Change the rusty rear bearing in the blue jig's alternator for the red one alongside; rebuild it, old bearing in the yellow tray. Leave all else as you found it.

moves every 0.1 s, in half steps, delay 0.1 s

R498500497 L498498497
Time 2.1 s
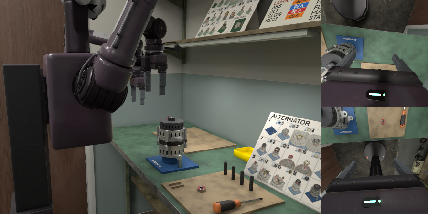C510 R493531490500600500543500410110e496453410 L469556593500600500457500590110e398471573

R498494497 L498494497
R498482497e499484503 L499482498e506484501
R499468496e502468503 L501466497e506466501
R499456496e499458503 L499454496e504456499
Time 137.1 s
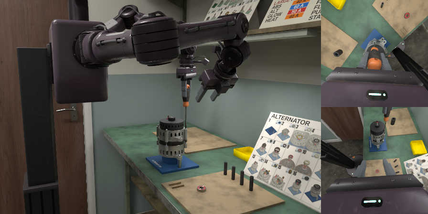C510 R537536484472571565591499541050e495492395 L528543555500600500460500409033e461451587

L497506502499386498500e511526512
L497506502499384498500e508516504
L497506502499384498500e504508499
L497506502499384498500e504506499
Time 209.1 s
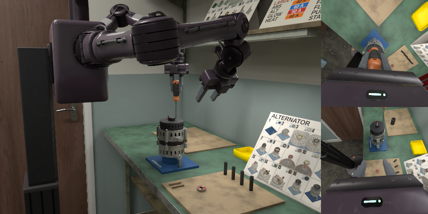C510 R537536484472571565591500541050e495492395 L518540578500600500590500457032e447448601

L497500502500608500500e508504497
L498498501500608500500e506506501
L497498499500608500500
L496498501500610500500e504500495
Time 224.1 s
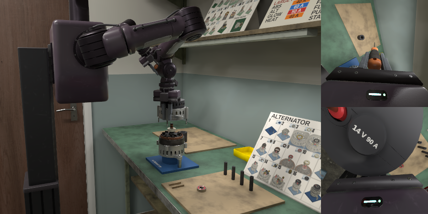C510 R506566544501600501593499464015e520471475 L499519625559577526580440498032e390476630

R528446446e499474442
R540460431e502484426
R548478418e496480420
R551500411e491482421
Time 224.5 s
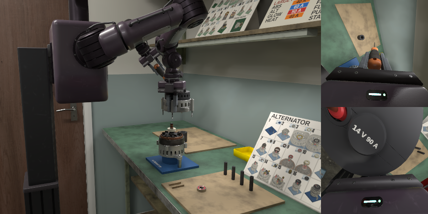C510 R512556533501600501593499464015e519464462 L499519625559577526580440498032e390476630

R551514411e494500424
R551524411
R551532411
R551540411
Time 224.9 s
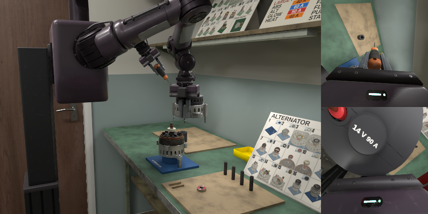C510 R524560514501600501593500464015e518464443 L499519624559577526580440498032e390476630

R549542413
R549542415
R549542415
R549542415e486546449
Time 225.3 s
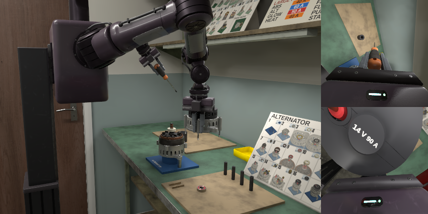C510 R534569497501600501593500464015e517471428 L500519624559577526580440498032e390476630

R549542415e485552450
R549542415e483552454
R549542415e482546459
R546546419e486544473
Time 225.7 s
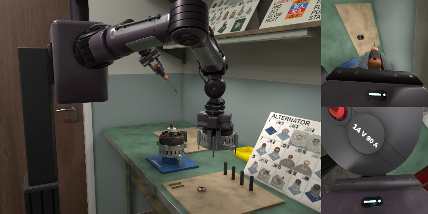C510 R545580479501600501593500464015e513481416 L499519624559577526580440498032e390476630

R545550425e490542482
R538558435e500536493
R530564448e504536502 Le504498502
R520564462505500497500e506538508
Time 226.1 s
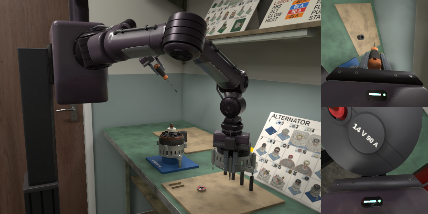C510 R557594460500600501593500463015e511489412 L500518624559577526580440498032e390475630

R512558475e508538512 Le504502499
R508540490e510524515 Le506502498
R499530496e508522512 Le509504499
R499516503e508512512 Le507496500
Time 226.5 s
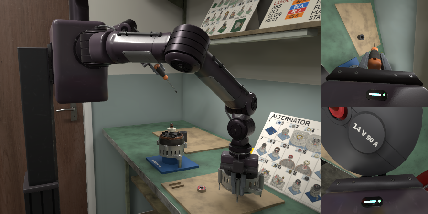C510 R561608453500600501593500463015e513496414 L500519624559577526580440498032e390477630

R496514501e507512510 Le504496499
R497512502e505514511 Le506496498
R497516502e506516513 Le504496499
R497522502e507518514 Le504496499
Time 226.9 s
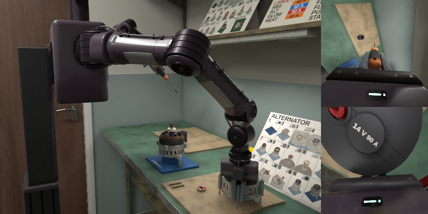C510 R561614453501600501593500463015e514498415 L500518624559577526580440498032e390476630

R497526502
R497520499
R497512502
R498504501
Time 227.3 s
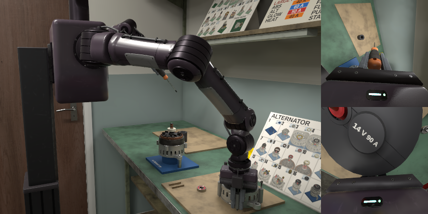C510 R561620453501600501593500463015e515501418 L500519624559577526580440498032e390476630

R497500502
hold
R497496499
hold
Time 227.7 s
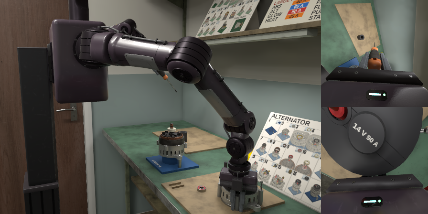C510 R561622453501600503593500463015e515502418 L499518624559577526580440498032e390476630

hold
R497492499503500498500
hold
hold
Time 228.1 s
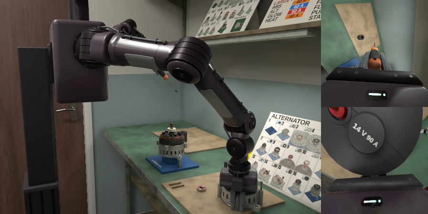C510 R561622453501600503593500463015e515502417 L500519624559577526580440498032e390476630

hold
R499498503500500500510
R499498503500500500507
hold
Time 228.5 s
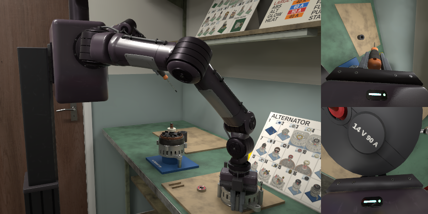C510 R561622453501600503593500463015e515502418 L500518624559577526580440498032e390476630

hold
hold
R495498496498500501500
R494498492496500501500
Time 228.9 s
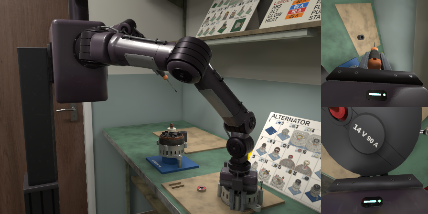C510 R561622453501600503593500463022e515502418 L499519624559577526580440498032e390476630

R495488493496500501500
R496476498
R497460499498500501503
R496448498
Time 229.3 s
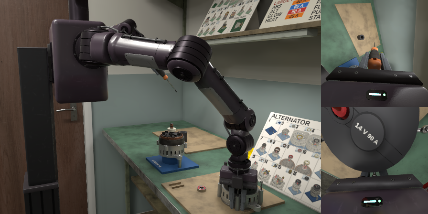C510 R560620452501600500593500463022e515501418 L500519624559577526580440498032e390476630

R497430499
R497418499
R496412505
R491412511500500500529e488466486
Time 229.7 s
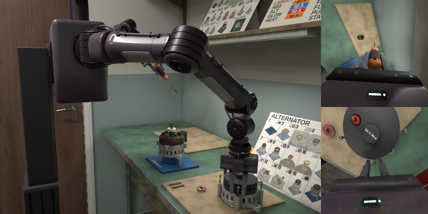C510 R560605452500600500593500463025e512495412 L499518624559577526580440498032e390476630

R485418525
R480428541
R472440558
R465450573
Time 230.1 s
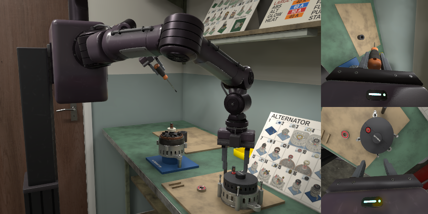C510 R558588458501600500593499464054e509489409 L499518624559577526580440498032e390476630

R460460586
R457470593e531484549
R455476597e534480559
R453476598e533474565
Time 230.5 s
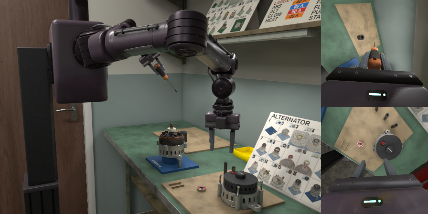C510 R550579476501600500593499463054e514486416 L499518624559577526580440498032e390476630

R452476596e530472572
R453476598e527470578
R453478598e523468586
R455476597e519474587
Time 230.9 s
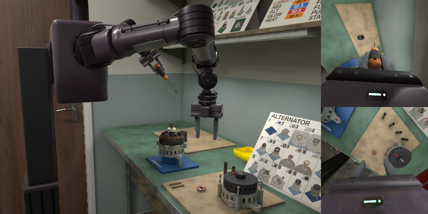C510 R541574495500600500593499463054e520480431 L499519624559577526580440498032e390476630

R454476595e513478589
R454476595e504470594
R457476596e499474593
R454476595e495484591
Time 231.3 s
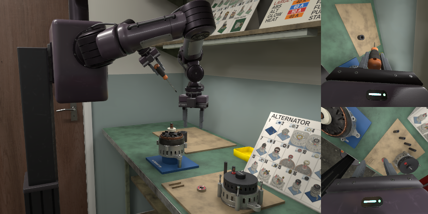C510 R530569520500600500593499463054e523473451 L499519624559577526580440498032e390476630

R454478595e490494592
R456480594e479484597
R458490590e473484594
R460504583e472500590
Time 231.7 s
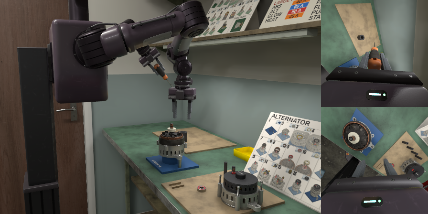C510 R521564542500600500593500463054e520470472 L499519625559577526580440498032e390476630

R466516570
R473520555
R482522537
R488522521
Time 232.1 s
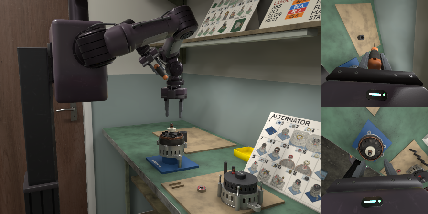C510 R513567558500600499593500463054e515472488 L499519625559577526580440498032e390476630

R492516510
hold
R498500497
hold
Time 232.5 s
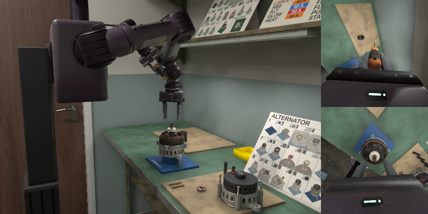C510 R512571562500600500593500463054e514474492 L499519624559577526580440498032e390476630

hold
hold
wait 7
R499510496
R499524496
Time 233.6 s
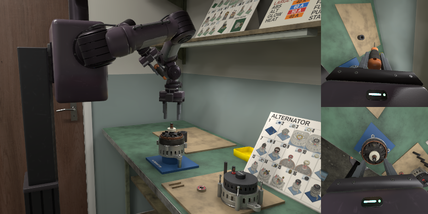C510 R512571562500600500593500464054e514474492 L499519624559577526580440498032e390476630

R498534497
R498538497
R499540496
R499538496e498522511
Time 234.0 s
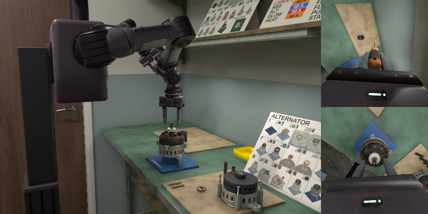C510 R512577562500600500593500464054e514478493 L499519624559577526580440498032e390476630

R498528497e497514509
R498516497e497510507
Re499506503
hold
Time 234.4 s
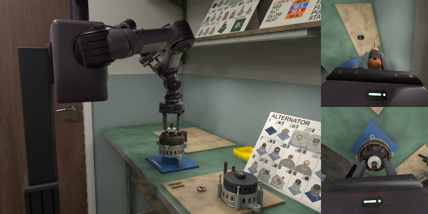C510 R512584562500600500593500464054e514482494 L499519624559577526580440498032e390476630

hold
R499500496500500500460
R499500498500500500460
R499498498500500500460
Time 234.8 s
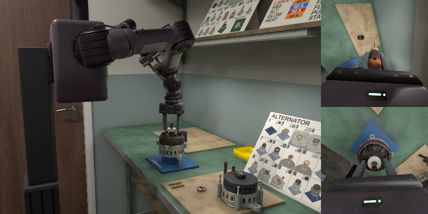C510 R512584561500600500593500464054e514482494 L499519624559577526580440498032e390476630

hold
hold
hold
hold
hold
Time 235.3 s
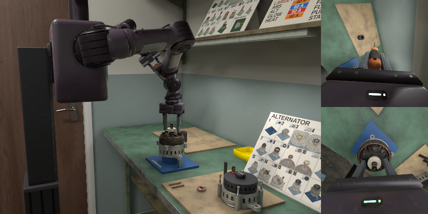C510 R512584562500600500593500464054e514482494 L499519625559577526580440498032e390476630

R498498497500500500460
hold
hold
R499500496
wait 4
R499494496
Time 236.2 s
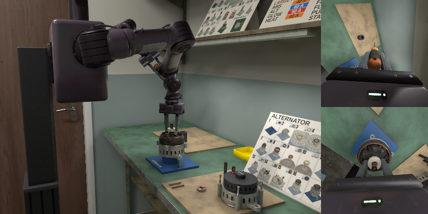C510 R512584562500600500593500464039e514482494 L499519624559577526580440498032e390476630

R499488496
R498484497
R498482497
R498480497
